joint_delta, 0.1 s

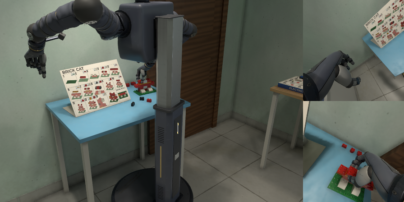R joints -20 72 -30 115 0 -41 99, 366 -385 89, 7 14 -99, 92 -40 1, 25, tips 15 25 124, 23 65 125, 6 65 124, -10 43 56, -22 42 51. L joints 62 129 -77 131 114 -37 -28, 290 450 373, 0 0 -100, -94 34 0, 31, tips 15 -15 124, 15 -78 125, 6 -43 74, -10 -40 66, -21 -40 59. Torso joints 829. Base. Camera -778 1125 722, 52 -76 -39, -82 -57 -1

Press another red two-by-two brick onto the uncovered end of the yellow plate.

R498501500501501499500485t504536485i498481493m499483493r500500500l501500500 L500500502500500499501501t500500500i500500500m500500500r500500500l500500500 B500500500
